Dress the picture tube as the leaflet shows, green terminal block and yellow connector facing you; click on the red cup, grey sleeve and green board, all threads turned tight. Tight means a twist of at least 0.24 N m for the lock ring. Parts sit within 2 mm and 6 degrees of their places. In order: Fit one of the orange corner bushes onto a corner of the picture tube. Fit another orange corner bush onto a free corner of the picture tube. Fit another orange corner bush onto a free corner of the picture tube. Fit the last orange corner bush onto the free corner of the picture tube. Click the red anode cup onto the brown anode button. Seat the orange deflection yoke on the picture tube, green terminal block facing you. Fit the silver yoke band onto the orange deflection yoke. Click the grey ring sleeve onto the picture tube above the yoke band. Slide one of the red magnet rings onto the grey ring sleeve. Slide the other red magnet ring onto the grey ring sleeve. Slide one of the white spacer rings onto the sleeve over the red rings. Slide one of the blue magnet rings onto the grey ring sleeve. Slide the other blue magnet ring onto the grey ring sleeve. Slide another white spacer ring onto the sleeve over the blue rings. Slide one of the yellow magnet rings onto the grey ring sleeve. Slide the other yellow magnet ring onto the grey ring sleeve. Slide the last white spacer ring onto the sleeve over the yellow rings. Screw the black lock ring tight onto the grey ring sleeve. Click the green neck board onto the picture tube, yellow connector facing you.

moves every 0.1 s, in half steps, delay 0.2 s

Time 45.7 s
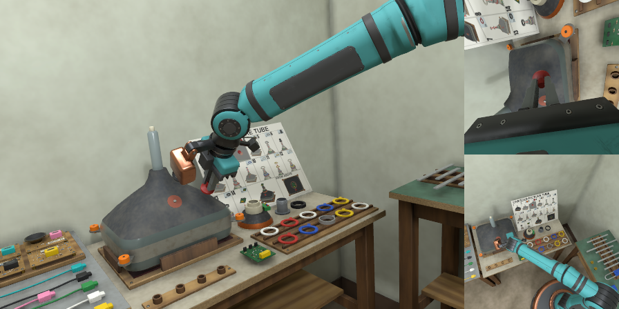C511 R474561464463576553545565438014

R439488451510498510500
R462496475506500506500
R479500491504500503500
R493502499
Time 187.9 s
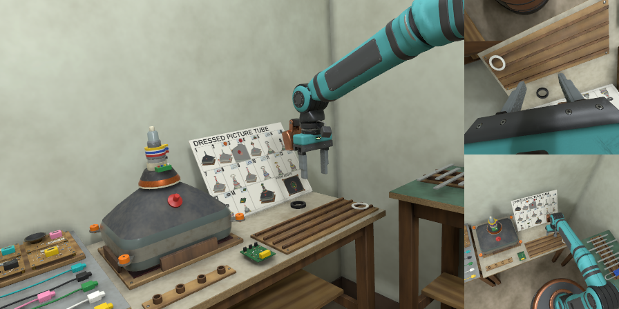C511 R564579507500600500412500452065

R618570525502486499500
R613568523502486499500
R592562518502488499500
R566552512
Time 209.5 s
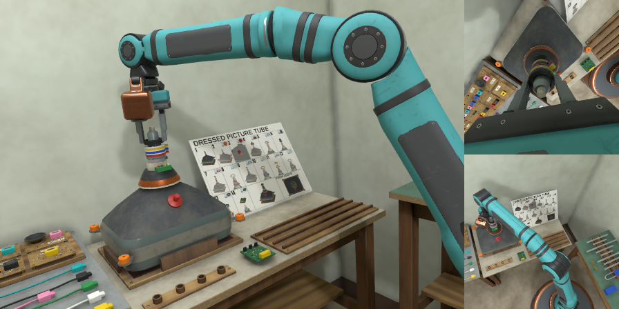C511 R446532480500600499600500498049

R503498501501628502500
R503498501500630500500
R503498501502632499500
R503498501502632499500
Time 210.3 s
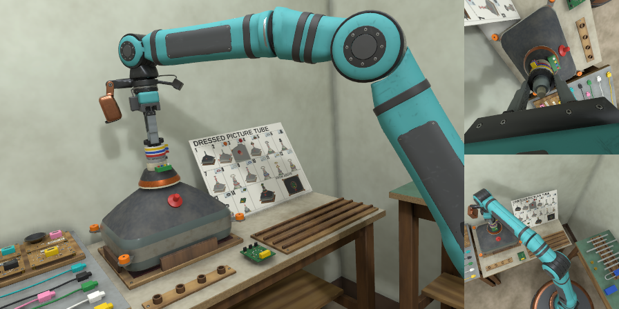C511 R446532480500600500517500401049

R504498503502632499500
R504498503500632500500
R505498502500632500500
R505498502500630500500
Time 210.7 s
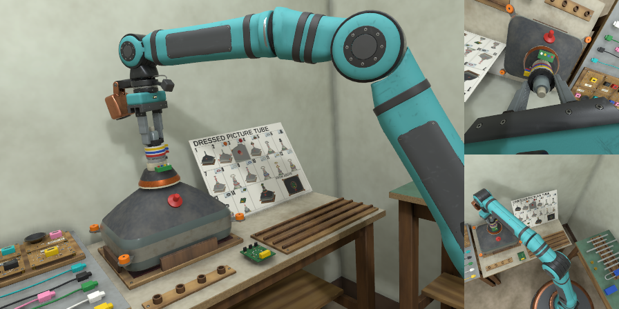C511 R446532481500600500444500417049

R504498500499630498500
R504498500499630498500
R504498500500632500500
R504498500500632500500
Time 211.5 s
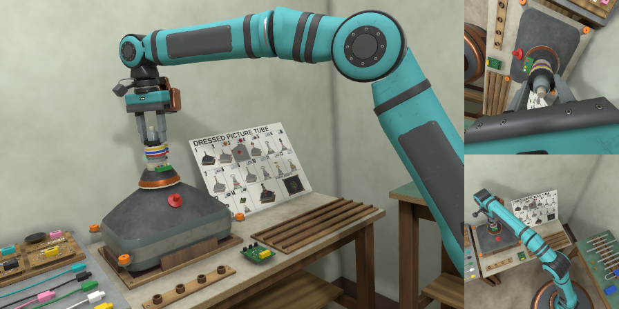C511 R446532481500600500421500561049

R504498500500632500500
R504498498500632500500
R504498498500624500500
R504498498500588500500
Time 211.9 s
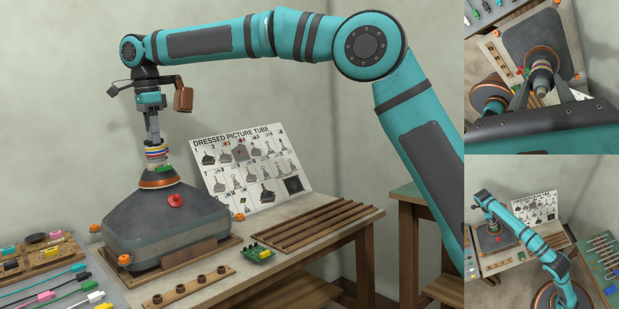C511 R446533481500600500475500597049

R504498500500548500500
hold
hold
hold
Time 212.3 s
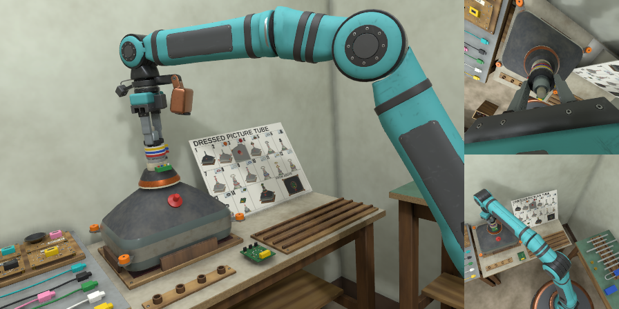C511 R446533480500600500523500597049

hold
R502496499500500500500
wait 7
R502496499500500500514
hold
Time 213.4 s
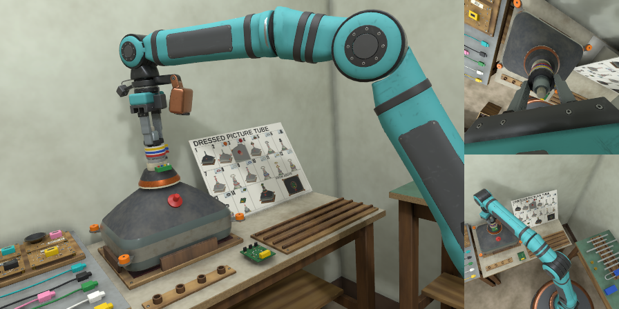C511 R446533480500600500524500597049

hold
hold
R504498500500490500500
R504498500500454500500
R505498502500414500500
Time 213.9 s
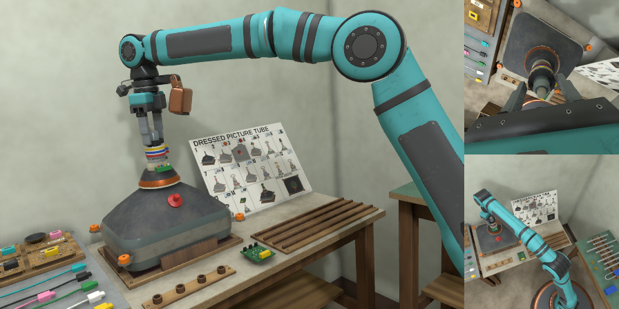C511 R446532480500600500524500597063

R503496501500382500500
R503496501501366502500
R502496499501360502500
R502498499501360502500
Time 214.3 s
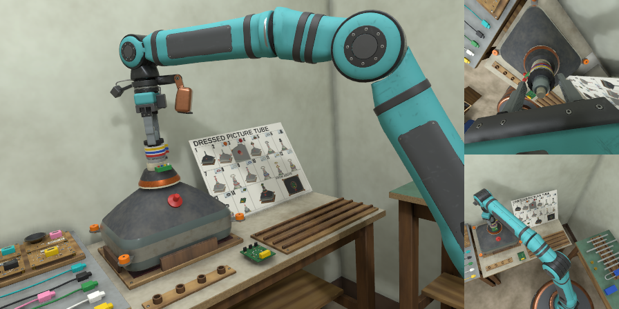C511 R446533481500600500466501594063

R502498499500360500500
R502498499500360500500
R502496499500358500500
R502496499501358502500
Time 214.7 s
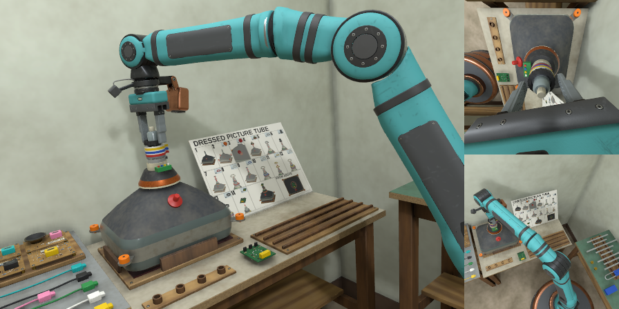C511 R446533481501600500408501539063

R502496499501358502500
R502496499501360502500
R504496498500360500500
R504496498500360500500
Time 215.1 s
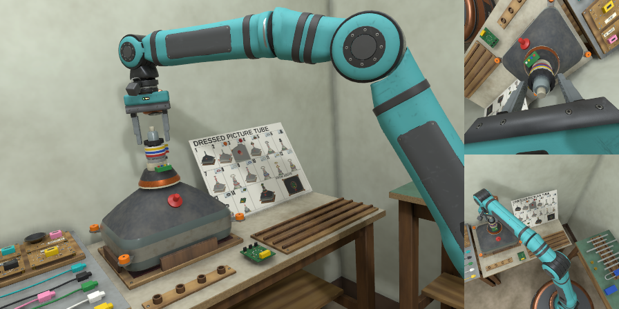C511 R446533481500600500409500459063

R504498498500360500500
R502498499500360500500
R502496499498360501500
R502496499498358501500
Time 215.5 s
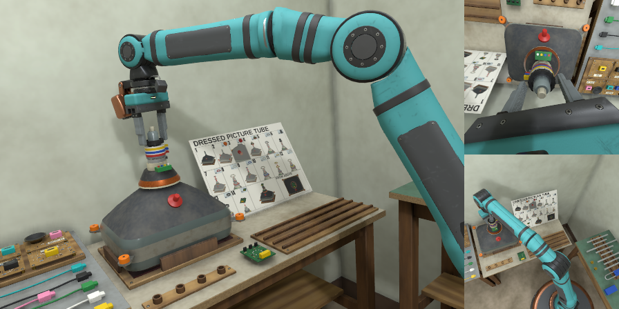C511 R446533481500600500468501405063

R504496498498358501500
R504496498500358500500
R504496498500360500500
R503498501500360500500
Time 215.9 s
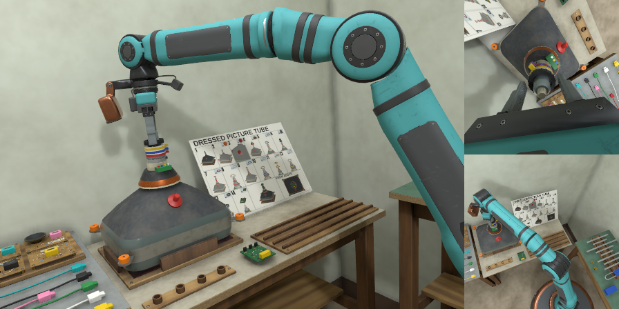C511 R446533480500600500539500408063

R503498501500360500500
R504498500500360500500
R504496498500360500500
R504496498500358500500
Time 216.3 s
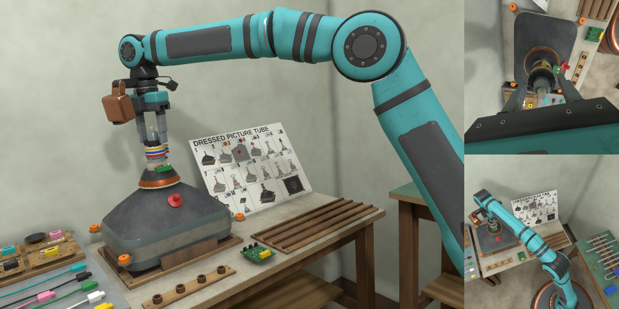C511 R446533481500600500597500475063

R502496499500358500500
R503496501500364500500
R503496501500402500500
R502498499500446500500
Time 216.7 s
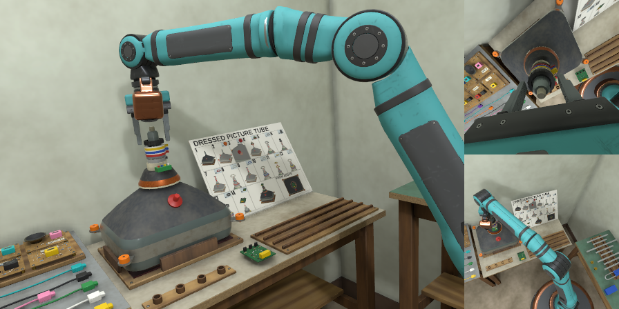C511 R446533481500600500589500545063

R504498498
R504498498500496500478
hold
hold
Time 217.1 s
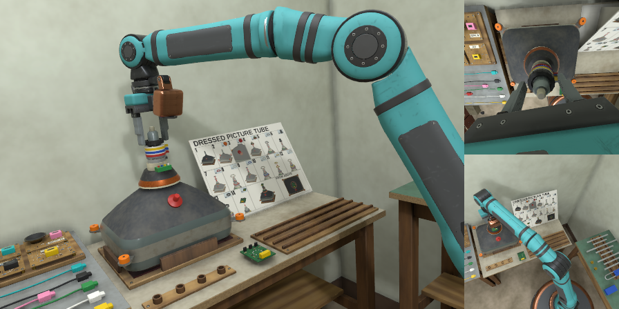C511 R446533481500600500569500572061

hold
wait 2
R503496501500546500500
R503496501500592500500
R503496501500628500500
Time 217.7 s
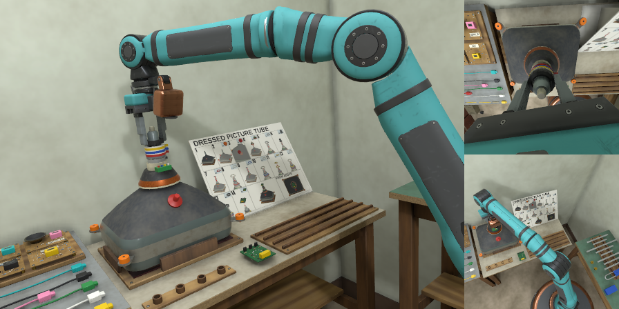C511 R446533480500600500572500569049

R503496501500638500500
R503496501500642500500
R503496501500642500500
R503496501500642500500
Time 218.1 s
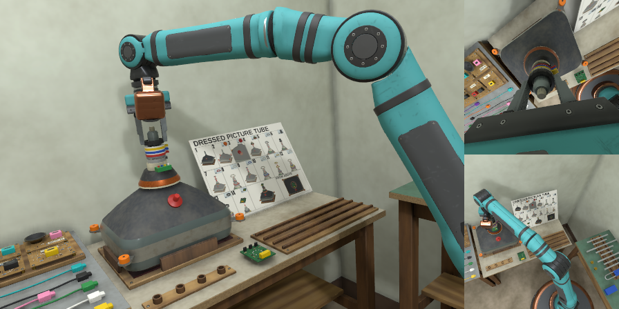C511 R446533480500600500600500500049

R503496501500642500500
R503496501500642500500
R503496501500642500500
R503496501500642500500
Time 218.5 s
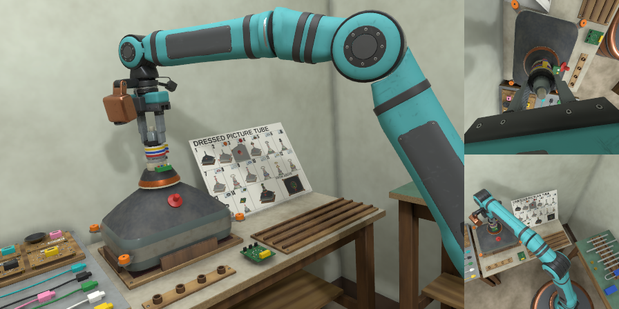C511 R446533480500600500576500434049

R503496501500644500500
R504496500500644500500
R504496500500644500500
R504496500500642500500
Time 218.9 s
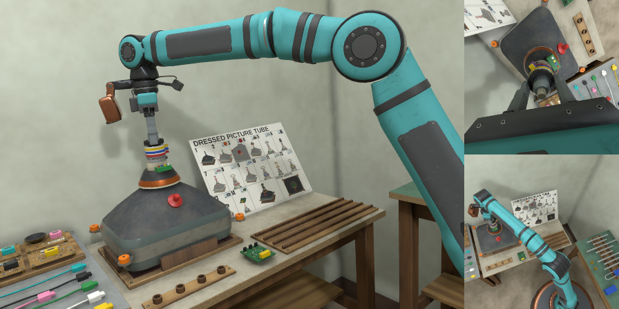C511 R446533480500600500503500400049

R503496501500642500500
R503496501500642500500
R503496501500642500500
R503496501500642500500
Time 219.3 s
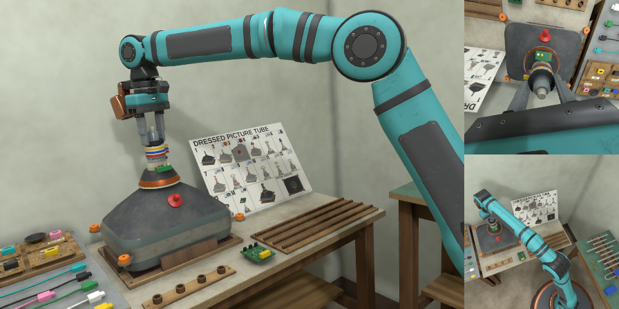C511 R446533480500600500422500437049

R503496501500642500500
R503496501500642500500
R503496501500644500500
R503496501500644500500
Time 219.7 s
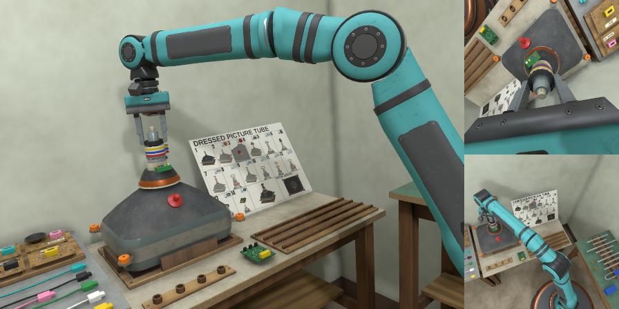C511 R446533481500600500400500504049

R503496501500642500500
R503496501500642500500
R503496501500642500500
R503496501500644500500
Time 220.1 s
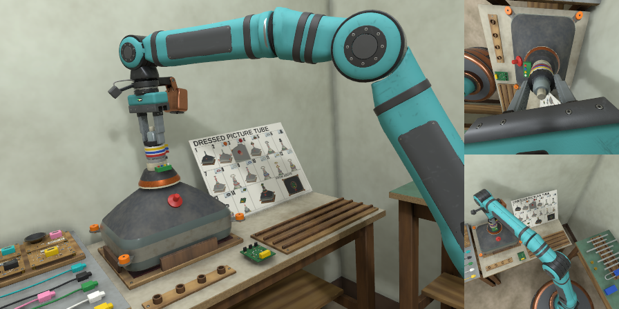C511 R446533480500600500443500582049

R503496501500636500500
R503496501500596500500
R503496501500552500500
hold
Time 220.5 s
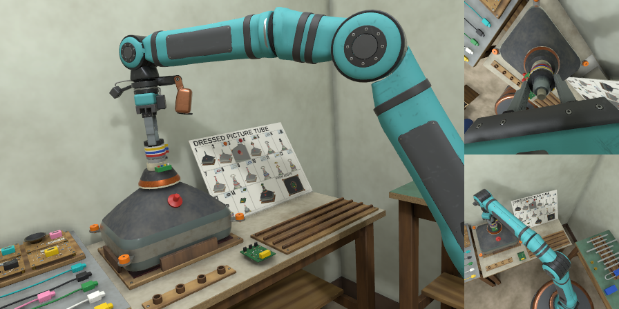C511 R446533480500600500516500599049

hold
hold
hold
R502496499
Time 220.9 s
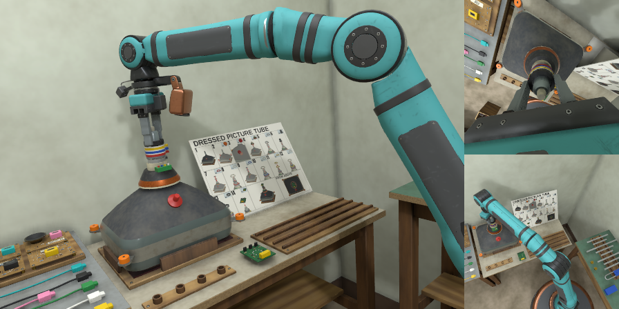C511 R446533480500600500523500597049

hold
hold
hold
R502496499500500500514
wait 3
R504496500500484500500
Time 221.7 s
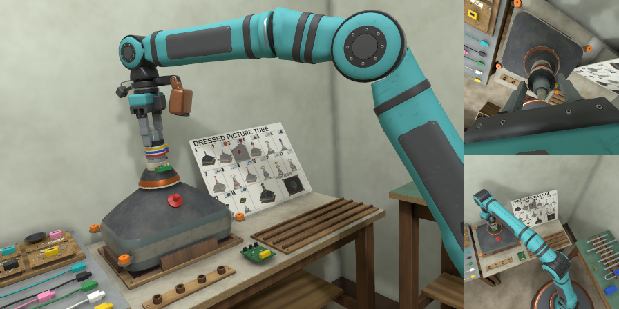C511 R446533481500600500523500597063

R504496500500442500500
R504496500500400500500
R503496501500372500500
R503498501500362500500
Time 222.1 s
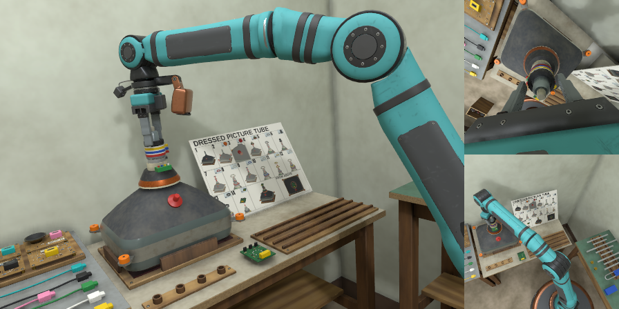C511 R446533481500600500497500600063

R502498499500360500500
R504498498501358502500
R504496498501358502500
R504496498501358502500
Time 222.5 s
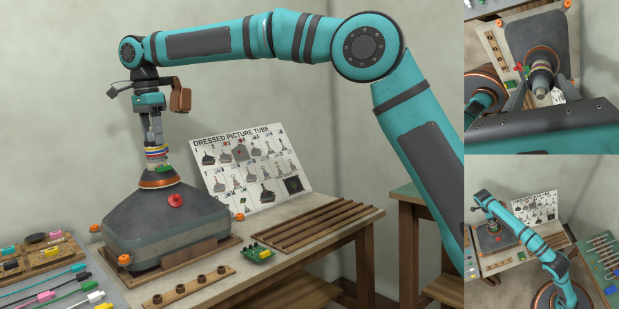C511 R446533481501600500426501567063

R502496499500360500500
R502496499500360500500
R502496499500360500500
R504496500500360500500
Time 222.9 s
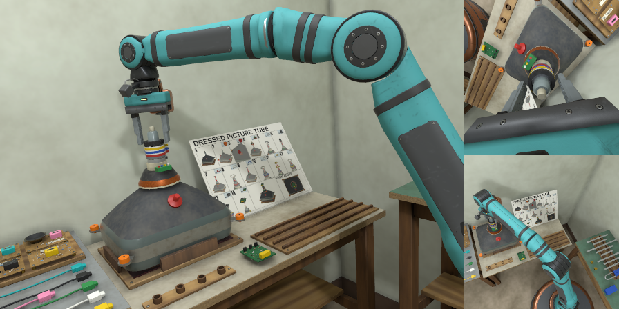C511 R446533481501600500402501481063

R504496500500360500500
R504498500500358500500
R502498499498358501500
R502498499498358501500
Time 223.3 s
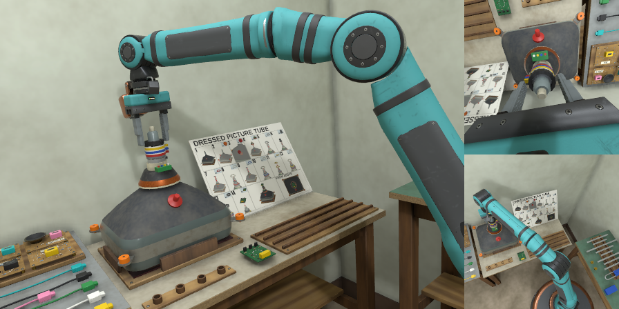C511 R446533481501600500448501415063

R502496499498360501500
R504496498501360502500
R504496498501360502500
R504496498500360500500
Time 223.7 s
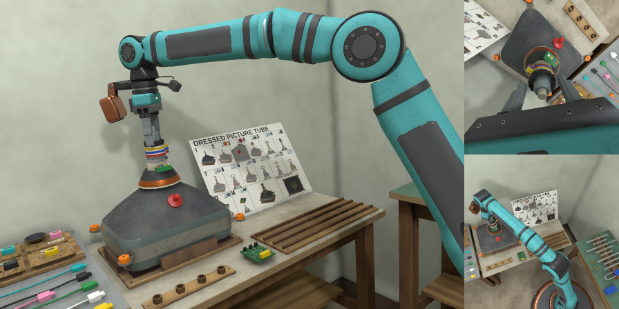C511 R446533481500600500517500401063

R503496501500360500500
R503498501500360500500
R503496501500358500500
R504496498500358500500
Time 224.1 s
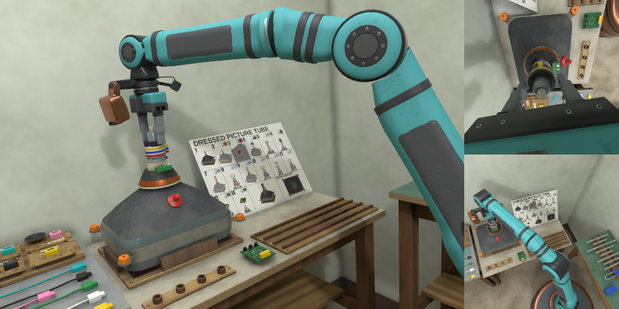C511 R446533481500600500583500445063

R502496499499358498500
R502498499499360498500
R502498499500360500500
R504498498500376500500
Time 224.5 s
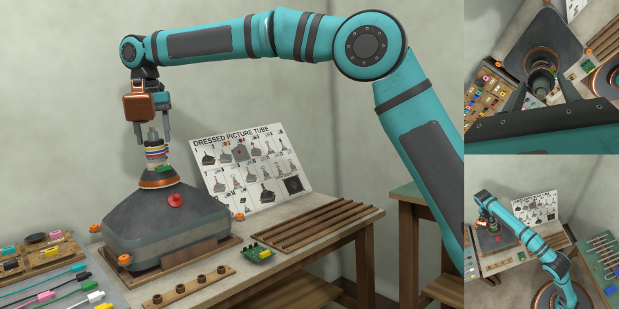C511 R446533481500600500597500524063

R504496498500418500500
hold
hold
R502496499500498500478
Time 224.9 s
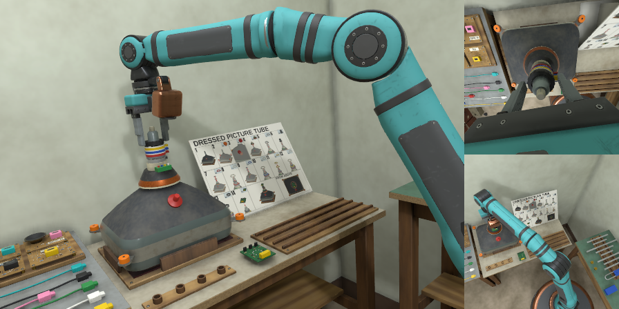C511 R446533481500600500569500572063

hold
hold
R504498500
hold
